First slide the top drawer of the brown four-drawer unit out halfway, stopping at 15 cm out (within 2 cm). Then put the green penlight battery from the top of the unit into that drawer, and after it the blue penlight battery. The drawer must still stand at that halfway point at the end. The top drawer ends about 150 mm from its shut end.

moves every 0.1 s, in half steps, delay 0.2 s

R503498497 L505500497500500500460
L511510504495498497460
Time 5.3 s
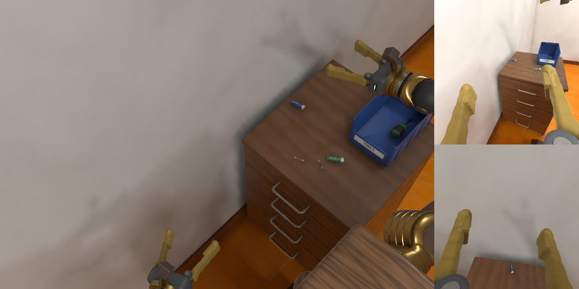C559 R557715439428514568569511571100e656747369 L468748343540516590591477465100e432692234

L522530518490498492460
L536554533483498485460
L549574547475496479477
L558588553470494476500
L564596558466494475500
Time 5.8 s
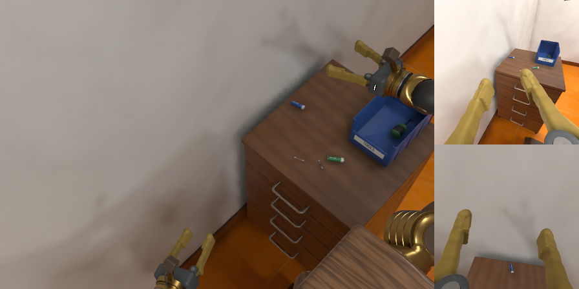C559 R557715439428514568570511571100e656747369 L472754347540520590589469467039e431692241

L566600559465494473500
L566600559465494473500
R503498497 L566600559465494473500
L566598559465494473500
L566598559465494473500
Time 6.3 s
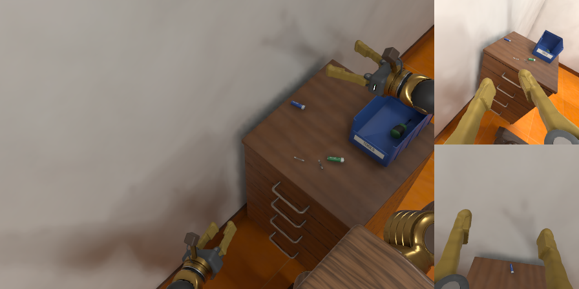C559 R557715439428514568570511571100e656747370 L485776360541534584582445482038e433696273

L566598559465494473500
L566598559465494473500
L566596559465494473500
L566596559465494473500
L568596559465494473500
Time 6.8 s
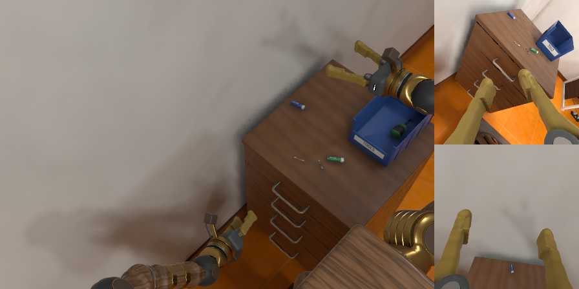C559 R557715439428514568570511571100e656747369 L499798374547546575568427502038e439711296

L568596557465494473500
L568594557465494473500
L565590555468494474500
L561586554471494478500
L554576550476494483500
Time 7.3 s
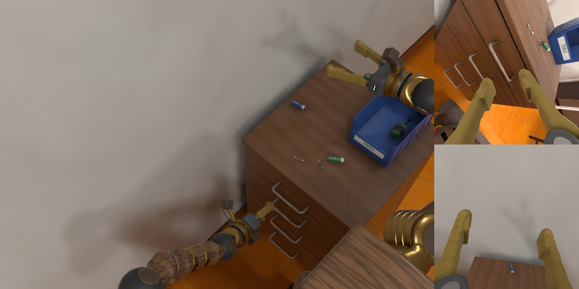C559 R557715439428514568570511571100e656747369 L513820388555554564551418525038e446736308

L549566547483496489500
L546558543490496494500
L548552543495498497500
L543544538
L535534531
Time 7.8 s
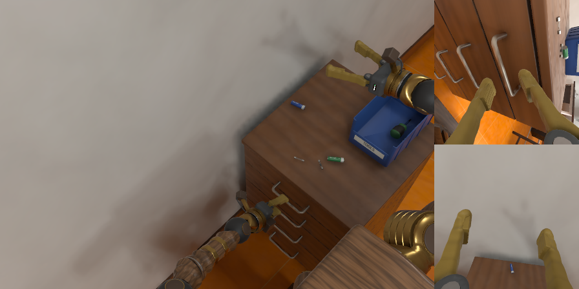C559 R557715439428514568570511571100e656747369 L525836400560556557541417538038e459765310

L522522518
L511510506
hold
L501496496500498502462
hold
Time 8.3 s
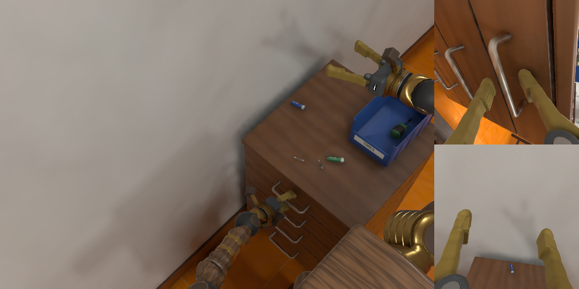C559 R557715439428514568570511571100e656747369 L531843406560556557540417539038e473776311

hold
hold
hold
hold
hold
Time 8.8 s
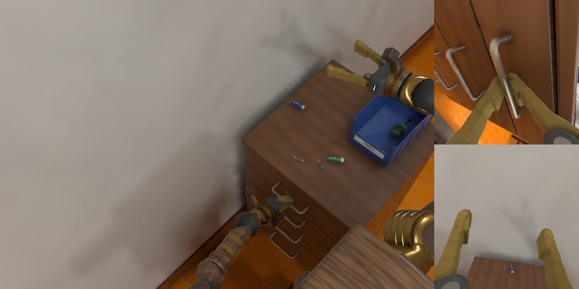C559 R557715439428514568570511571100e656747369 L531843406560556557540417539003e473776311

hold
hold
hold
L503488493
hold
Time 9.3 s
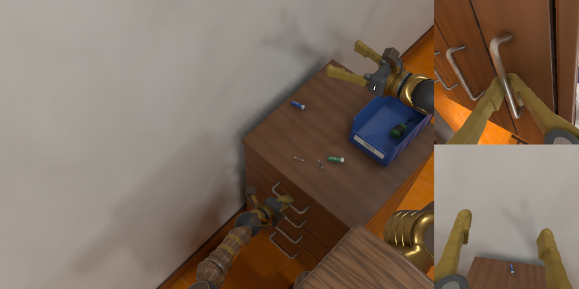C559 R557715439428514568570511571100e656747369 L531843406560556557540417539003e473776311

hold
hold
L492488483
L480490472
L464490455
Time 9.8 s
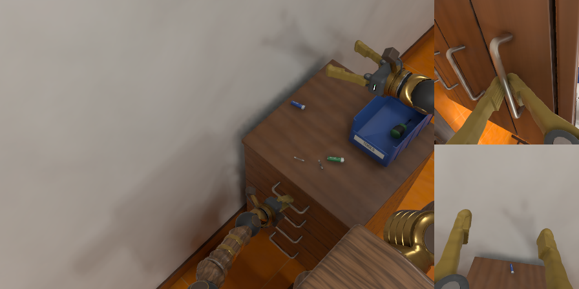C559 R557715439428514568570511571100e656747369 L531843406560556557540417539003e473776311

L451492443e438496468
L443492435
L438492432
L433492428
L434492430
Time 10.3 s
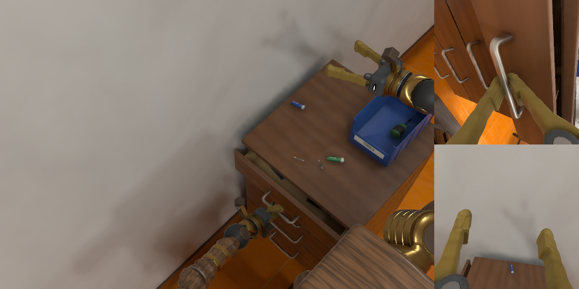C559 R557715439428514568569511571100e656747369 L522843397559556558540417539002e461773307

L439492433
L446494440
L457494452
L467494462
L482494475
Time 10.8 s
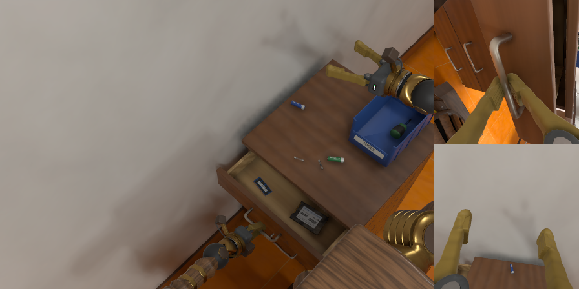C559 R557715439428514568569511571100e656747369 L508843383560556558540417539002e446771294

hold
hold
hold
R507522492497500497460 L501492496500502500532
R512552489496498493460 L501492494
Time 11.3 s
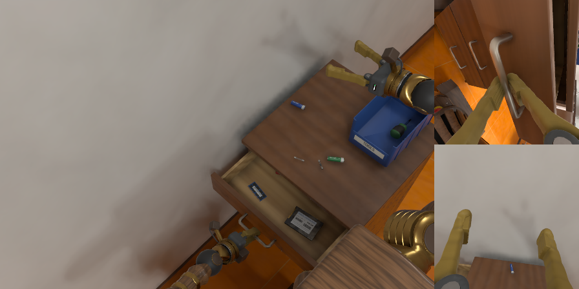C559 R557715439428514568570511571100e656747369 L504843380560556558540417539002e442771290

R517586484493498487460
R521608481491498486460 L501494494
R522624479488498482479 L488482482
R524630476488496482500 L472466467
R524632476488496480500 L453450451
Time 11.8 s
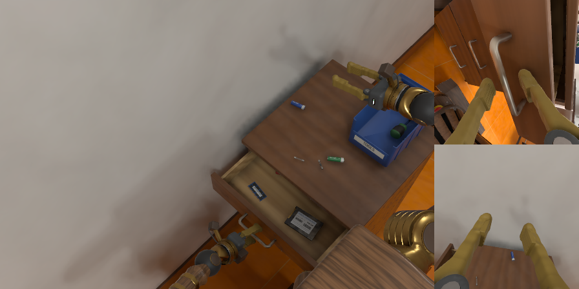C559 R559731437429522567570509571045e659750363 L503842379560556557540417539038e442772289

R524632476488496482500 L442438441500500502500
R524632476488498480500 L442438439
R526632476488498480500 L452446447
R526634476488498480500 L470464466
R524634476486496481500
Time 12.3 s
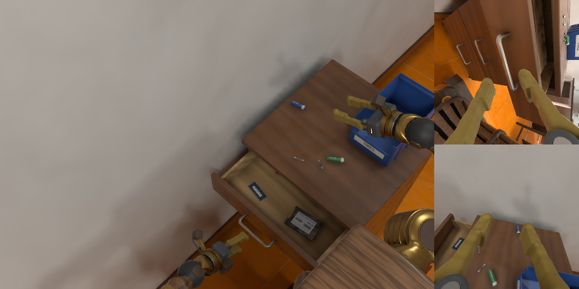C559 R563760432432538563569505572044e662752351 L492831368559556558540417539038e431762279

R524634476486496481500
R524632476488496480500
R524628476488498482500
R522622477488498482500
R518604480489498486500
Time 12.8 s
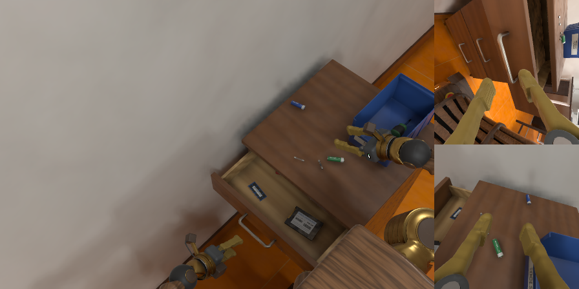C559 R568790428437553557568502573044e664752347 L489829365560556557540417539038e428759274

R517582484491498488500
R512548489
R507520492
R503504497
hold
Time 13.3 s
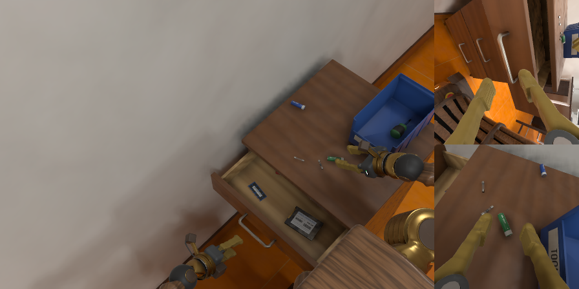C559 R571809424442562553567500574044e663754348 L489829365560556557540417539038e428759274

hold
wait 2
R503496497 L505498497
hold
hold
R503498497
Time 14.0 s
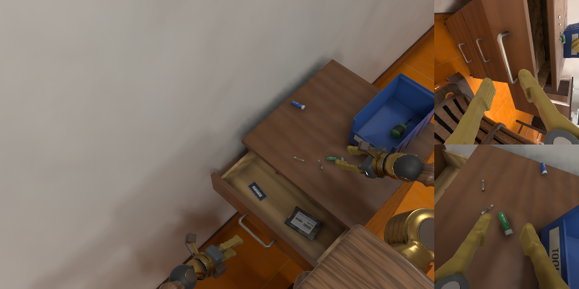C559 R571809424442562553567500574044e663754348 L489829365560556557540417539038e428759274

hold
hold
R495512507
R487528517
R479540525500498500500
R479544525
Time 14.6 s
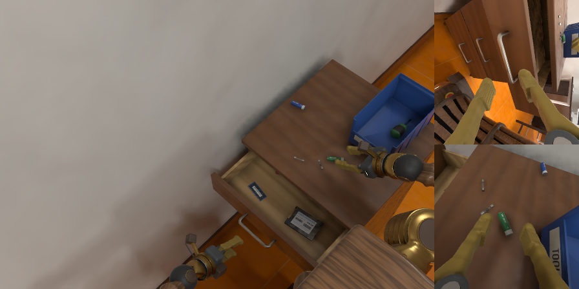C559 R570810425442562553567500574044e662755349 L489829365560556557540417539038e428759274

R483540518
R491532508
R497518503
hold
hold
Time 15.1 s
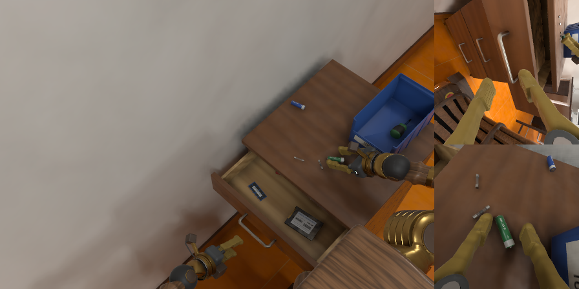C559 R566819430442562553567500574044e658761356 L489829365560556557540417539038e428759274

R502502498498500500460
R502502498498500500460
R499502496498500500460
R499502494
hold
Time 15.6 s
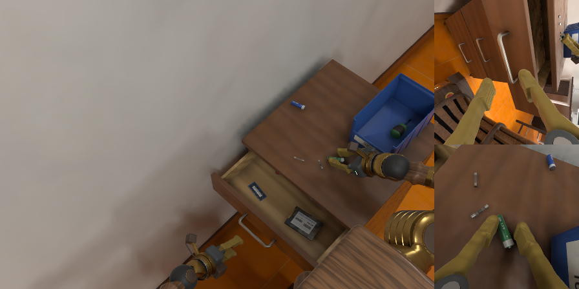C559 R567819430442562553567499574017e658761356 L489829365560556557540417539038e428759274

hold
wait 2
R502476498
R499452496
R483430485492498491500
R461430470484496483500
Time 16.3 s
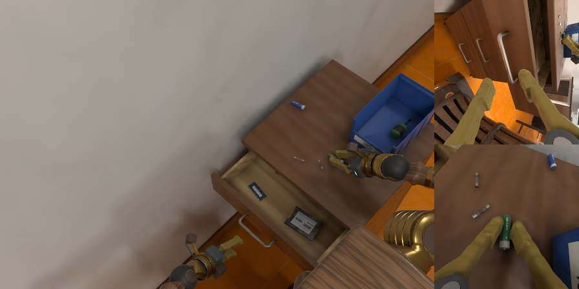C559 R566819430442562553567500574013e658761356 L489829365560556557540417539038e428759274

R439446456476496474500
R427466446473494469500
R417480438472494467500
R412486433475494469500
R406490432481494478500
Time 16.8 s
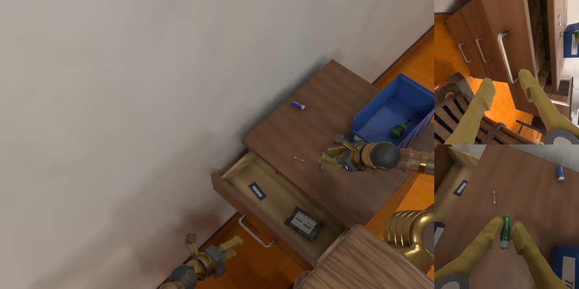C559 R557807424450575543566500576013e655753369 L489829365560556557540417539038e428759274

R399496432489492488500
R395508429498492500500e306382618
R394522427504492509500e317442589
R408550434510492516500
R427574448510492518500
